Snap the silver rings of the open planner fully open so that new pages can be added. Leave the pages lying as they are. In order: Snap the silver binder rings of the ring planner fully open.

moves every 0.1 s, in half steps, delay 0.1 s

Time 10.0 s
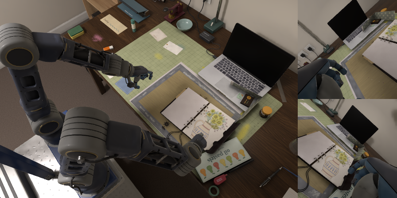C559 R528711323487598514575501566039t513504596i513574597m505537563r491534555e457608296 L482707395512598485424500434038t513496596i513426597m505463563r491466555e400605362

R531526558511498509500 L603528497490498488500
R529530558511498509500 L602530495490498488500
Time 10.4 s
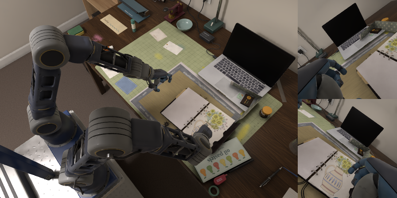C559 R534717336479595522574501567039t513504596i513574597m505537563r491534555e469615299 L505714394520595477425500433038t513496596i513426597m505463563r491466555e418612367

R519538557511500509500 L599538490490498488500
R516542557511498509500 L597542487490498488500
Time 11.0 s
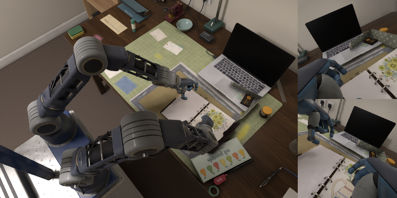C559 R539731354468588534573500569039t513504596i513574597m505537563r491534555e485628303 L537729389531588466427499432038t513496596i513426597m505463563r491466555e442632374

R490540528509500506500 L549548480492498491500
R489532519506500506500 L536542481494498492500
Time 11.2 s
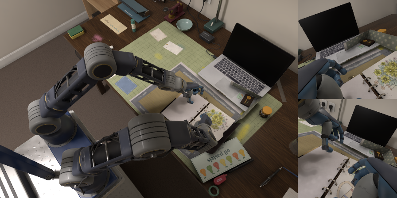C559 R538736358465586537572500569039t513504596i513574597m505537563r491534555e490633304 L544735387535586463427499431038t513496596i513426597m505463563r491466555e448639374

R489524512505500504500 L523532485497500495500e529536483
R491514508504500502500 L514522488498500497500e518524488
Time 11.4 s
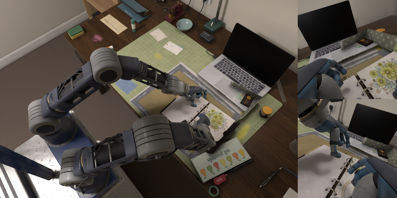C559 R537740360463585538572500569039t513504596i513574597m505537563r491534555e492636304 L547739385537585461428500431038t513496596i513426597m505463563r491466555e452645373

R495504503 L504510495e508512494
hold
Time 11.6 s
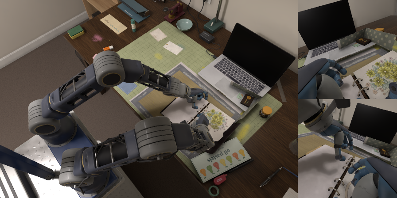C559 R536741361463584540572500569039t513504596i513574597m505537563r491534555e494637303 L549741384537584461428500431038t513496596i513426597m505463563r491466555e454647371

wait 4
R497498499 L497496499
L496496498
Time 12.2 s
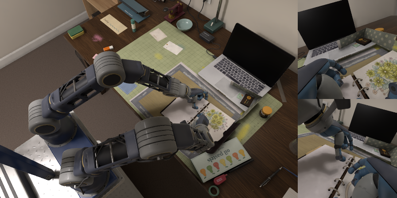C559 R536741361463584540572500569039t513504596i513574597m505537563r491534555e494637303 L549741384538584461428500431038t513496596i513426597m505463563r491466555e454648371

R497496499
hold
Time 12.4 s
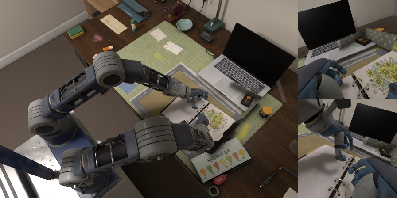C559 R536741361463584540572500569039t513504596i513574597m505537563r491534555e494637303 L549741384538584461428500431038t513496596i513426597m505463563r491466555e454647371

hold
R491510494 L496510491
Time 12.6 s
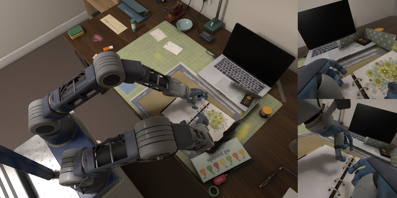C559 R536741361463584540572500569039t513504596i513574597m505537563r491534555e493637303 L549741384538584461428500431038t513496596i513426597m505463563r491466555e454647371

R485522491 L496520483
R485524495 L501522483
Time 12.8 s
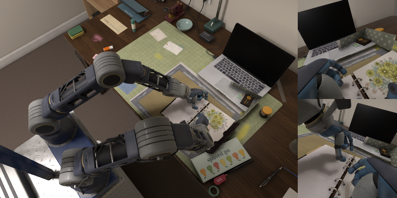C559 R535742361463584540572500569039t513504596i513574597m505537563r491534555e494637303 L548742383538584461428500431038t513496596i513426597m505463563r491466555e454648370

R488518503 L504518488
R490516507 L505518489
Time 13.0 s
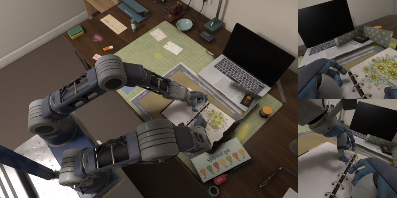C559 R534745360463584540572500569039t513504596i513574597m505537563r491534555e495639302 L549745381538584461428500431038t513496596i513426597m505463563r491466555e456649368

R491518508 L506518491
R493514507 L506514494
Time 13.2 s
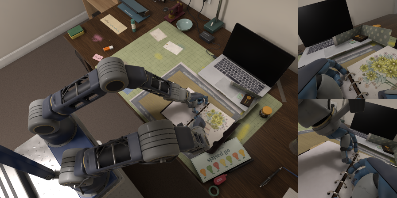C559 R533747361463584540572500569039t513504596i513574597m505537563r491534555e496640302 L549747380538584461428500431038t513496596i513426597m505463563r491466555e457651367

R493508504t500503497i500494495 L502508496t500497497i500506495
R494508502t500512495i500488495 L499506496t501488495i501512495
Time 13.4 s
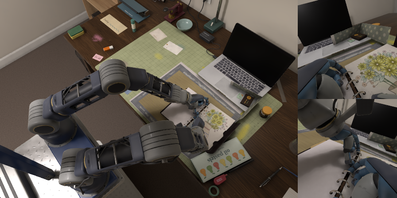C559 R532748362463584540572500569039t514504596i513574597m505537563r491534555e497641302 L550749380538584461428500431038t513496596i513426597m505463563r491466555e458652366

R497506502t500512495i501489496 L501508494i501511496
R497506502t500510497i500503500 L502506496t500489497i500503499
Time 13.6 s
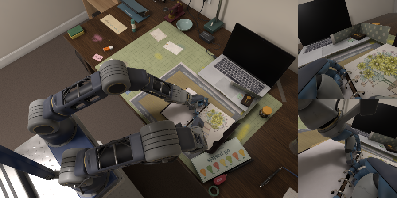C559 R532749362463584540572500569032t514508593i513569593m505537563r491534555e497642303 L550749379538584461428500431032t514492593i513432593m505463563r491466555e458653366

R494506502t499504499i500498498m500500499 L501506497t499496499i500506498m500500499
R494506502t500513496i501487495m501500497r500501499 L501504497t500490498i502514495m500500497r500500498
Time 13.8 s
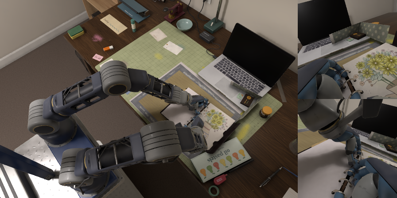C559 R532750362463584540573499569026t514513592i513567593m505537563r491533555e497642303 L551750379537584461427500431024t514486591i514436592m505463563r491466555e459654366

Rt501520493i503478491r500500497 Lt501483495i504520491
R496506501t502521492i504479490m500500497 Lt501480494i504519491m501500497r500500498
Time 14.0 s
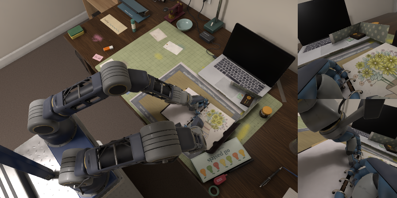C559 R532750362464584540573499569024t514515591i513566592m505537562r491534555e497642302 L551750379537584461427500431021t514485590i514440591m505463562r491466555e459654366

Rt502520492i504481491m500500497r501500497 Lt501483495i503516493m501500497r500500498
R495504496507500510500t501519492i503483491 L498498497494502494500t500486495i501515494r500500498
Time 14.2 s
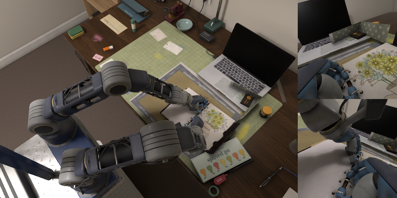C559 R532750363465585539573498569013t515522590i514557591m505537560r491533553e497642303 L551751379537584461428500431007t516475588i517447588m505463559r491467552e459654366

R497504495515500519500t501518492i503485492m500500497r501500498 L496498498486502485500m500500497r501500498
R496506493522500526500t501517492i503485492r501500498 L494498499481500482500t500486494i502515493r500500498
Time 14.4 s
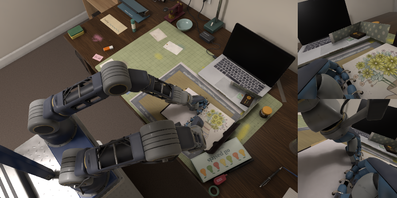C559 R532750363464585539573498569008t516525590i515553590m505537558r491533551e497642303 L551750379538583460428500431006t516475588i516449589m506463558r491467551e459654367

R496508493524500530500t501519490i504484491m500500497r501501498 L494500499477500479500m500500497r501499498
R496510491525500531500t501520489i503482489r501501498 L493502500474502479500t501485492i502516490r501499498
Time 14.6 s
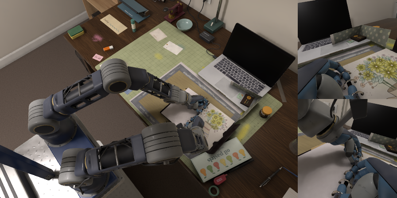C559 R532749363460580544572498569008t516525591i515553591m505537556r491533551e498644301 L551750379543579456428501431007t516475590i517448591m506463556r491467551e458655369

R496512491526500533500t502521488m500500498 L492502498473502477500e493520550
R502506492524500532500t501517491i501492497m500501498r501501498 L493500504472500480500t504480489i501510497m499499498r500499498
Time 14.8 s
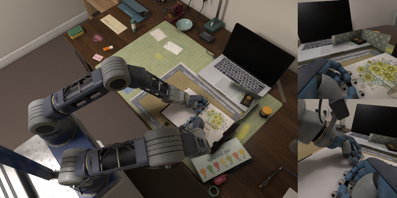C559 R531748363455574550572497569000t516530588i517543586m505537554r491534550e500647299 L551749379549572451427502431000t513474590i517459585m506463554r491466550e458656373

R501506490521500529500t500514494 L492498506469502482500i500505502
R499508491518500524500t500513494i502491496 L490498507470504487500t505478487i500504502
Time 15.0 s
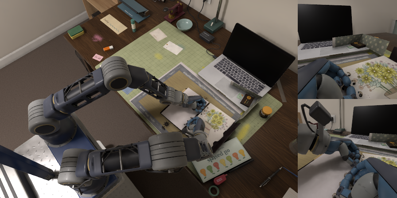C559 R532747363448565556572498569000t518535586i517543586m505537553r491534548e502650298 L551748378555565448428505431000t512473591i518465582m506463553r491466549e458657374

Rt501514491i502488493r500501499 Lt507475484i501506498r501499499
R497512492t501515490i503487492 L492502510t508474483i501507496
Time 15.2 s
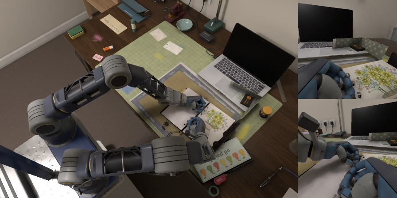C559 R532746363444557560572498570000t517536588i517543588m505538553r491534548e504654296 L551748378559559444428506431000t510473592i518467584m505462553r490465548e458659378

R497498499500500500500i503486492r500501499 L497498499500500500500t509474483r501499498
Rr501501499 L498498501i501503499
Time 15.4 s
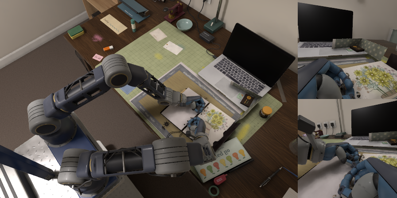C559 R532746363443556560572498570000t517536588i516543588m505538552r491535547e504654296 L551748377559558443428505431000t509471592i519472582m505462552r490465549e458659378

Ri503487491r501501500 Lt507481487
Rt501515488i503487490 L498498504t507482487
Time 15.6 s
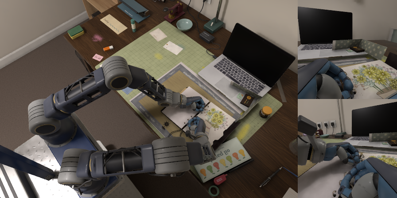C559 R532746363444557559571497570000t517536589i516543589m505538552r491535547e504654296 L551748377560559446429508430000t511463589i519473581m505462552r491464547e458658376

Ri503488490
R499500498t501513489i503489491r500501499 Lr500499500
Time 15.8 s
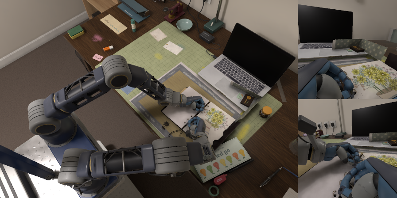C559 R532746363443557560571498570000t517536589i516543589m505538552r491536547e504654296 L551748377559558445429507430000t511463590i519473581m505462552r491464547e458659377

Rt501510491i503491493m500501499 Lt506485489i500500501
R499498498t500503495i501498497m500500502r500499501 L498496504t505493494i499492504m500500502r501500501
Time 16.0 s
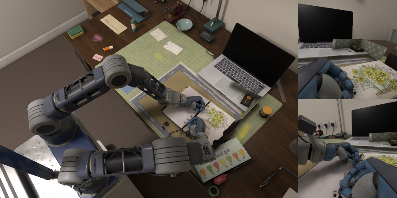C559 R532746363443556560571498570000t517536588i516543589m505538552r491536547e504654296 L551748377559558444428506430000t511462590i519473582m505462553r491464547e458659377

R499496498t498490500i499510502m500499503r500498505 Lt503506500i497483508m500501504r501501503
R499494498t498483502i498518504m500499506r500497506 L498494504t502515502i496475509m500501508r501503506
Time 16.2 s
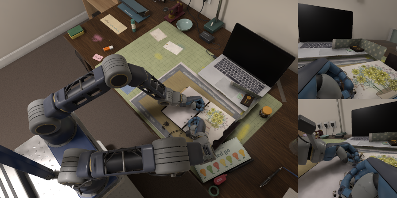C559 R532746363443556560571498570000t517536588i516543588m505538552r491536547e504654296 L551747377559558444428506430000t511462590i519472582m505462553r491463547e458658377

R497492499t498484503i498517504m500499508r500499507 L498492501t502518502i496473510m500501505r500502507
R497492499i499509502r500500506 L497490499t503513501r500501506
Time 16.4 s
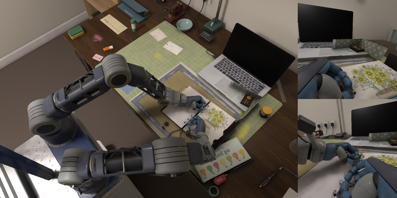C559 R532746363443556560572498570004t515528588i516552590m505537556r491534551e504653296 L551747378559558444428506430000t510467591i518463584m505463557r492465550e457658378

R499490498t499497501i499502500m500500504r500500503 L499488498t504508500i498491502m500500502r500500505
R499488498i500499500 L497486499t504503498i499498500m500500503r500500502
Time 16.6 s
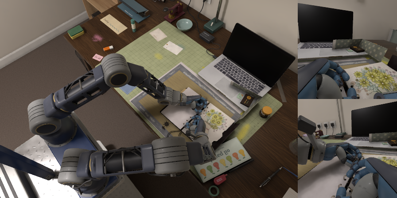C559 R532745363443556560572498570017t514519590i515560592m505536561r491534555e503653296 L551747378559558444428506431011t512478592i515445591m505463559r492466554e457658378

R497484499t499494501i498509500 L497484499t501507498i499493500
R497472499498500497500t499485506i498519509 L497472499502500503500t498513504i498483506r500500499
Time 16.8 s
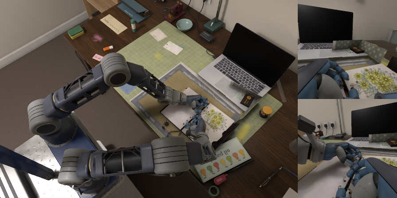C559 R532744363443556560572498570017t514519590i514560592m505537562r491534556e503652296 L551745378559558443428505431015t515480591i514443591m505464561r492466557e457657378

R499460496494500494500t499481512i498525513 L494460502504500507500t498516511i498477513
R501444483490500492500t499478511i500518509 L482442505507500510500t499520512i500476510
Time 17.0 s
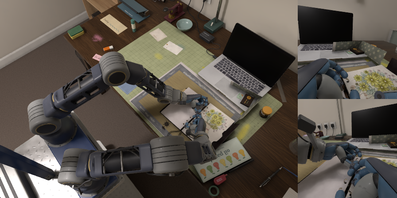C559 R532742363444557560572498570028t513513592i513569595m505537562r491534556e502650296 L551743378558559444428505431024t514486591i513435594m505463562r492466556e456655378

R502434467486502490500t501483506 L467432508509502513500t498520507i501485504
R505434453485502488500t500491501i501506499 L453432512509502513500t501515502
